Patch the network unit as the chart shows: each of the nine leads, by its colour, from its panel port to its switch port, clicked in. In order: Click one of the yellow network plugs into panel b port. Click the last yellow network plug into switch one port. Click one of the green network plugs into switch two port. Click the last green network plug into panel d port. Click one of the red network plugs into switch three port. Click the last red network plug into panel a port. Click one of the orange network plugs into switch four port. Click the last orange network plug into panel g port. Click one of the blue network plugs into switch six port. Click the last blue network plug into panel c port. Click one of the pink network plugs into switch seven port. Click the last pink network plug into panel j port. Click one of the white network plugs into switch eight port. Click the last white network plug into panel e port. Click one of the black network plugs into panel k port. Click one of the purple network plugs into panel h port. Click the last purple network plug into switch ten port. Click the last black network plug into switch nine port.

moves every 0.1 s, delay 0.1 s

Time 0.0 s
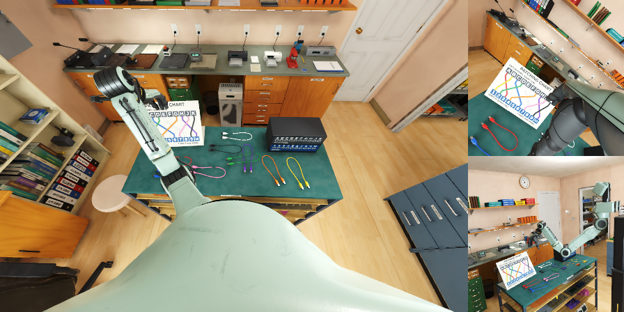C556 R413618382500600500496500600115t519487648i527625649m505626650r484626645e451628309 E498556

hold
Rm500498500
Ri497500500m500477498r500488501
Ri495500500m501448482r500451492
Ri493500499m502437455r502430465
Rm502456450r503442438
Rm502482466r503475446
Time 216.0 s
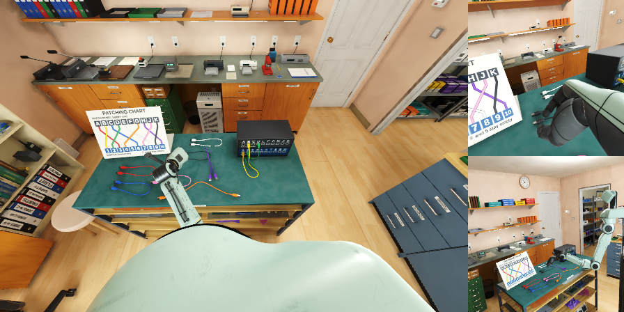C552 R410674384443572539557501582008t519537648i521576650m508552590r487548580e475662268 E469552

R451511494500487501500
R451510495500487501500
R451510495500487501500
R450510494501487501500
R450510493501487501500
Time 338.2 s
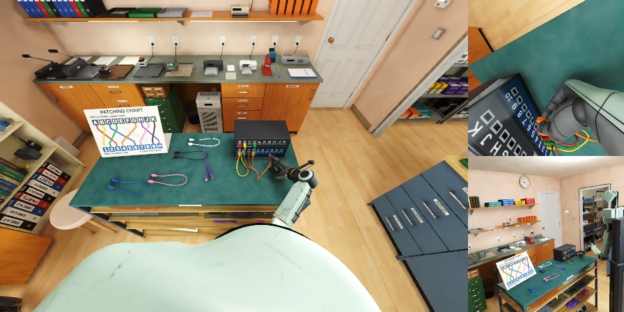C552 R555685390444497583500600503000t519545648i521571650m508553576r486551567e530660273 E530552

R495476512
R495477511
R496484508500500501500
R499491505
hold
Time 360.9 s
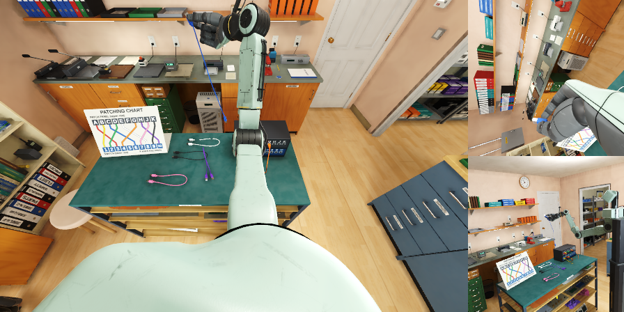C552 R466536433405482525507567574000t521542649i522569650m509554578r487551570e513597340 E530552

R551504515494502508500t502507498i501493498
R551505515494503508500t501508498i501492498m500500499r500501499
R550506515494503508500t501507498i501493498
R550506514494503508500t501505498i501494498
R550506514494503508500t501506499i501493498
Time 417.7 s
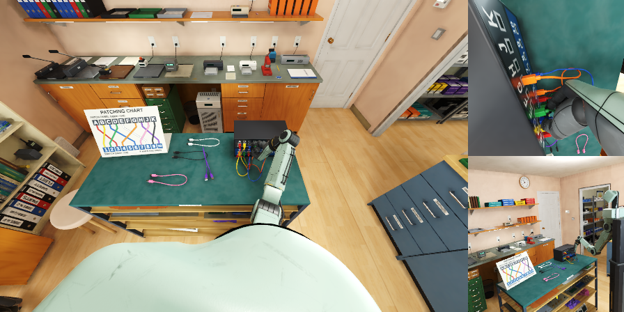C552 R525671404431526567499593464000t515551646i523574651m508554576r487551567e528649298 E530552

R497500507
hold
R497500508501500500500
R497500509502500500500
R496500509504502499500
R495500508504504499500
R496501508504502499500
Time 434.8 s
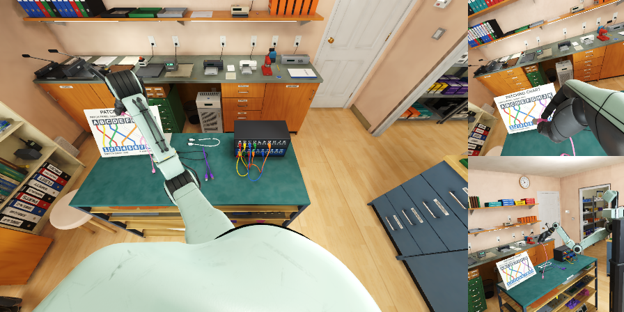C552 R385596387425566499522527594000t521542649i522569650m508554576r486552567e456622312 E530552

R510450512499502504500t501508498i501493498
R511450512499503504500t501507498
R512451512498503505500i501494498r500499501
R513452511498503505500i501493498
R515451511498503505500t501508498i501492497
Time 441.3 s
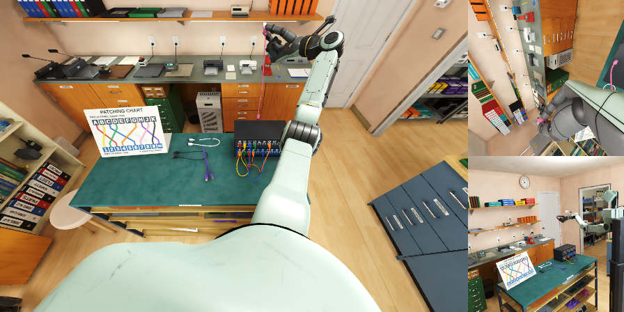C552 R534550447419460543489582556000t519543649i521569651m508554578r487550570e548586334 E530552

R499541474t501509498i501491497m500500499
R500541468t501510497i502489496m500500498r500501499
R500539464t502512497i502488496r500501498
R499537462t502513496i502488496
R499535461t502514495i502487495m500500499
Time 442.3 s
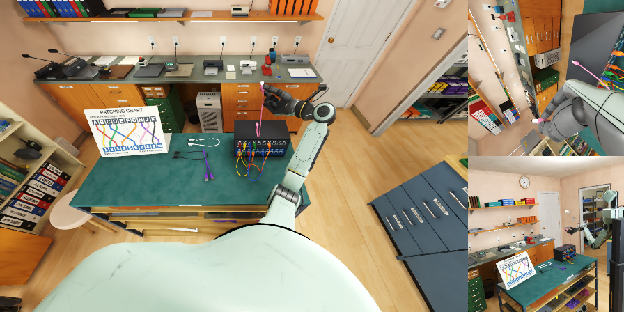C552 R533591409419460543488583554000t520543648i522569650m508554576r487551568e544636306 E530552

R503535461497496499500
R507535462496496499500
R510536464495496498500
R512537465495496498500
R514538466495496498500
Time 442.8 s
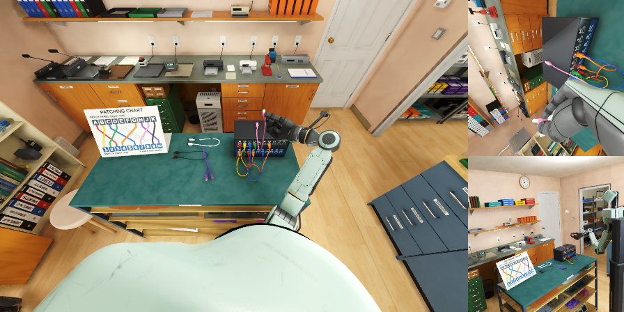C552 R536611388416466541487588546000t520543648i522569650m508554576r487551568e541649290 E530552

R517539472494497498500
R521542480493499498500
R524544489493501498500
R525545496494503498500
R526545499494504498500
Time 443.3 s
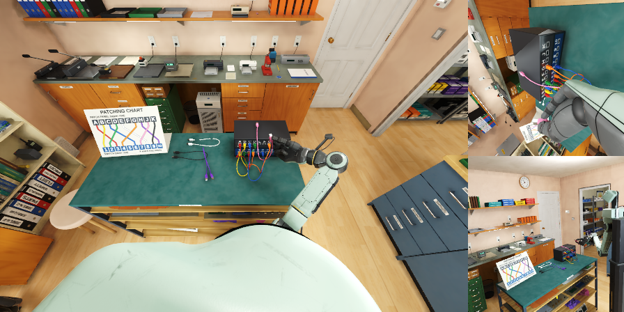C552 R547634376414473544489593535000t520543648i522569650m508554576r487551568e541654280 E530552

R525545499493504498500
R523546499491505498500
R520546500489506498500
R512542502487507499500
R503538503485508499500
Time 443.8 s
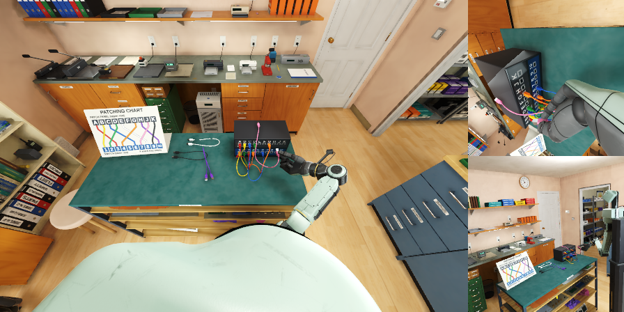C552 R559660377418483555494598521000t520543648i522569650m508554576r487551568e543654278 E530552

R498536504483509500500
R498535505483509500500
R496534508484508500500
R494533513486507500500
R490526520491505499500
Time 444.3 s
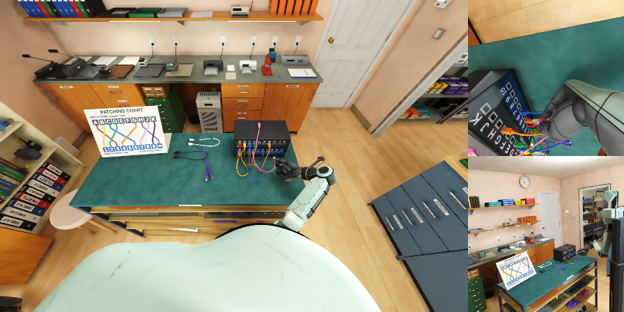C552 R559681381428501569494600492000t520543648i522569650m508554576r487551568e540655278 E530552

R487518524495503499500
R488511521
R491506515
R496503508
R499501502t501512497i502488496
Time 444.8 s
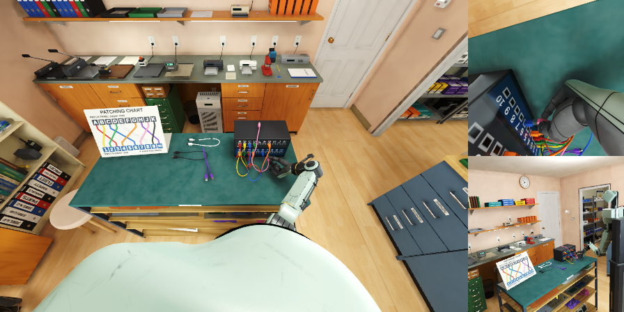C552 R553689391430506571494599486000t520543648i522569650m508554576r487551568e539653284 E530552

Rt501508498i501492498
Rt501506498i501493498m500500501
R500500501t501508498i501491498r500500501
R500500505498500500500t501510498i502490497
R501500509497499500500t501510497i502489496
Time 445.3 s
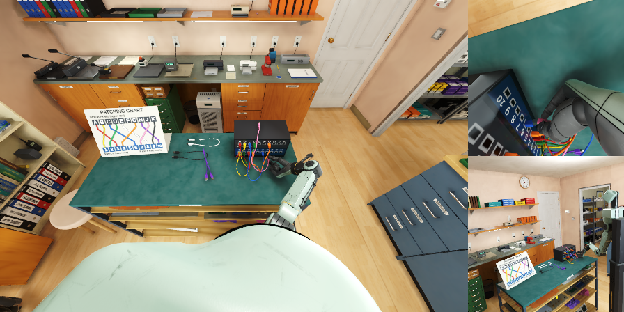C552 R553689392430507572494599485000t520543649i521569651m508554577r487551568e538653284 E530552

R502501513496499499500m500500499r500500499
R501502514495500499500t501511497
R501502512496500499500t501512497
R500503509t501511497i501490497
R500502507
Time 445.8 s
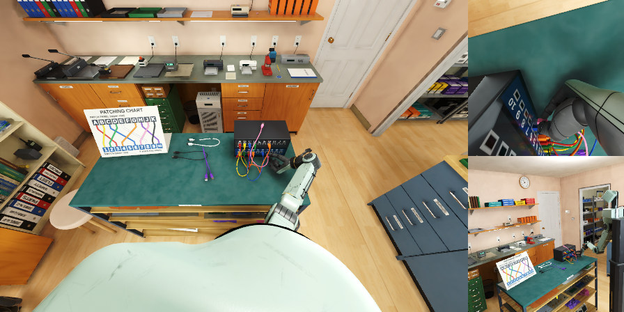C552 R554690398430512570496598478000t520543649i522569650m509554576r487551567e542647292 E530552

R500500505t501510497
R500499504
R500500503
R500501503502500500500
R499501503503501500500
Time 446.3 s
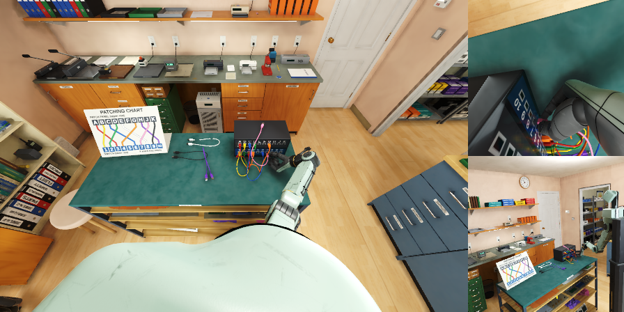C552 R554691400430512570496598479000t520543649i521569651m509554576r487551567e542645294 E530552

R499500503502501500500
R499500504501500500500t502512496i502487496
R499500504t502514496i502485495
Rt503515495i503483494
Rt503517494i503480493
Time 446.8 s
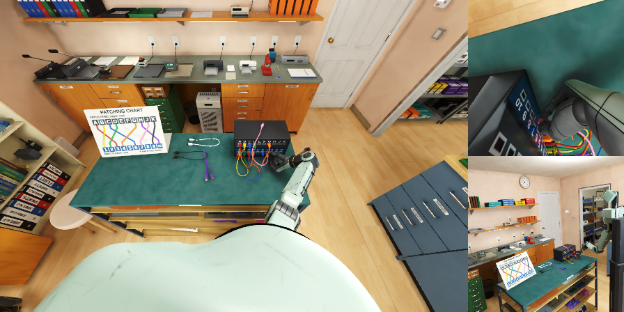C552 R554691401430510571495598481000t519544649i521570651m509554576r487551567e542645294 E530552

Rt504519493i504479492
Rt504520493i504478491
R499500504
R498501505
R498501505
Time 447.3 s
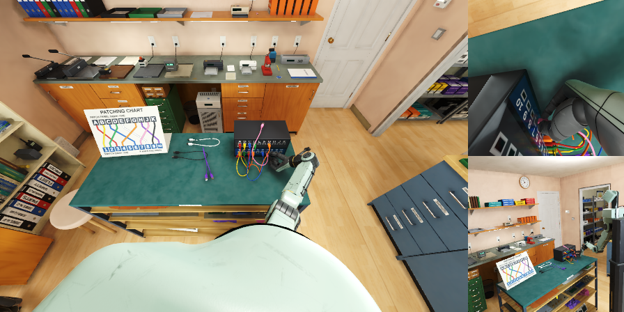C552 R554691402430510571495598481000t519544648i521569650m509554576r487551567e542645295 E530552

R499500504
R499500504
hold
hold
R499500501
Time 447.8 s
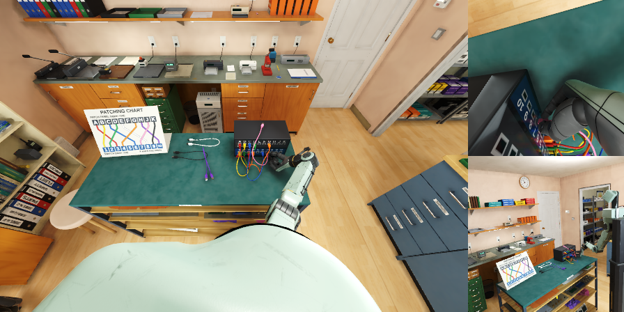C552 R554691402430510571495598481000t519544648i521569650m509554576r487551567e543645295 E530552

R499500500
R499501500
hold
R499500500
hold
Rt503513496i502486496
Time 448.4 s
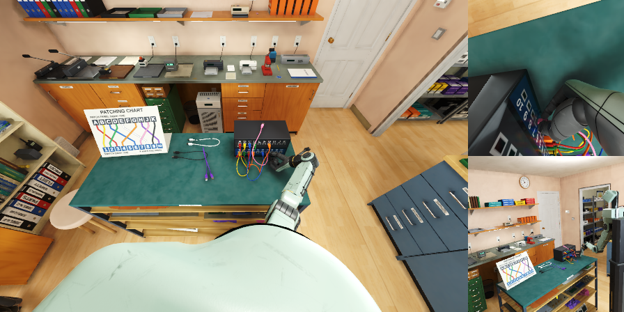C552 R554691402430510571495598482000t519544649i522569650m509554576r487551567e542645295 E530552

Rt501504499i501495499
Rt500499500i500500499
Ri500500499
Ri500501500
Rt500500499i500501500
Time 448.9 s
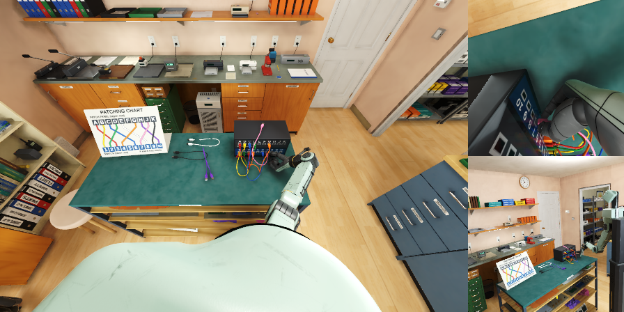C552 R554691402430510571495598481001t519542649i521570650m509554576r487551567e542645294 E530552

R500500500t500498500i499503500
Rt500494500i499506500m500499503r500499503
Ri499505500m500500505r500497507
Rt501497500i500502500m500497507r500497508
Rm499499508r500499507
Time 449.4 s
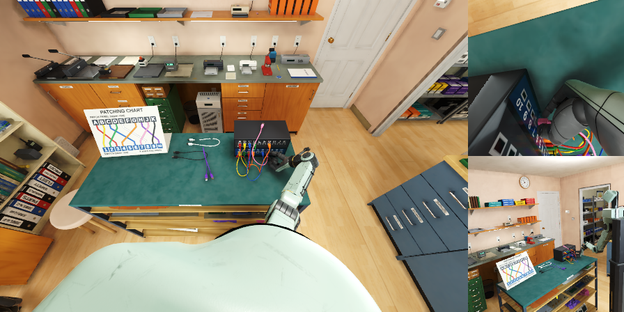C552 R554691402430510571495598481008t519537649i521576650m509553579r487550571e542645294 E530552

Rm499501505r500500505
Rm500502504
Rm500500503r500500502
Rm500500502
R500499499500500499500m500500502
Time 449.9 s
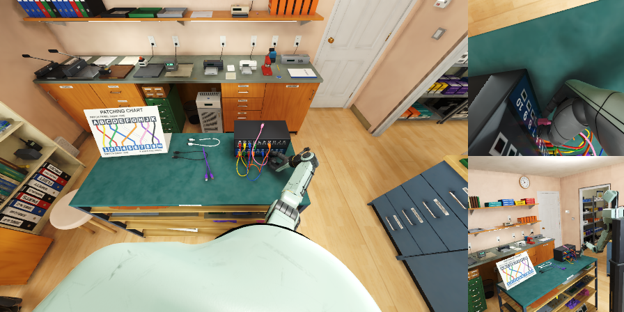C552 R554691402430510571496598481009t520536649i521576650m508552588r487548579e542645294 E530552

R499499498501500498500
R498499497501500497500
R498498497501500497500
hold
R500500499
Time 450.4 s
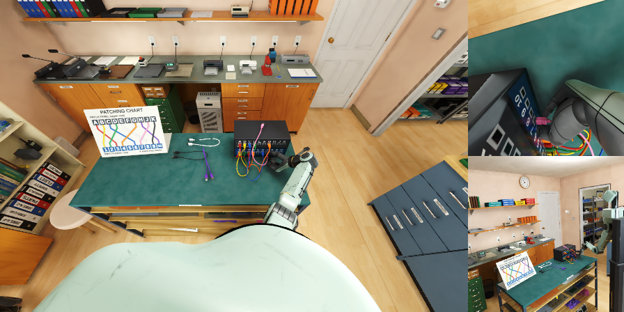C552 R553691401431512571500599483009t520536649i521576650m508553589r487548579e540647292 E530552

hold
hold
R500500500t500502500i500497500
Rt500505500i501494500
Ri501494500
Rt500505500i501493500
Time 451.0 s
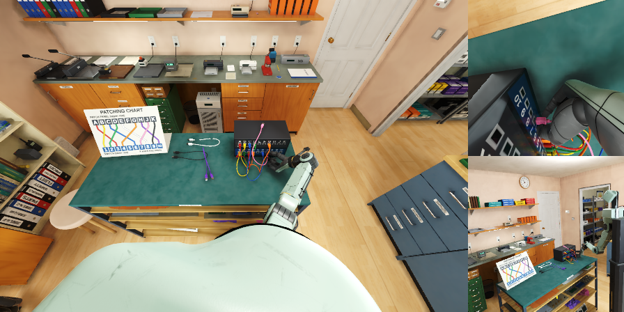C552 R553691401431512571500599483005t520538649i521573651m508553589r487548579e540648292 E530552

Rt500504500i500499499
Rt500504500
Rt500506498i501490497
Rt502517494i504477493m500500497r500500497
Rt503528488i506466486m500499496r500500496
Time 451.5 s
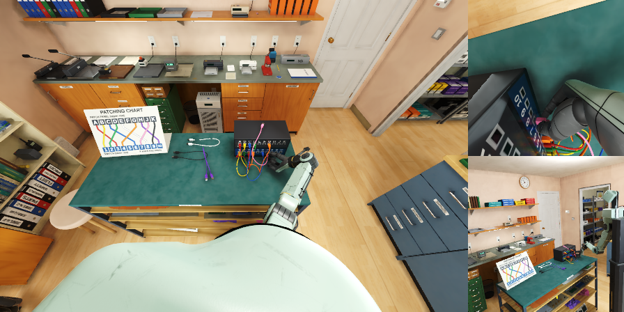C552 R553691401431512571500599483000t520544649i521571650m508553590r487548579e540648292 E530552

Rt504532486i506465483
Rt504532485i506465483m500500496r500500497
Rm500500496r500500497
Rm500500496r500500497
Rm500500496r500501497
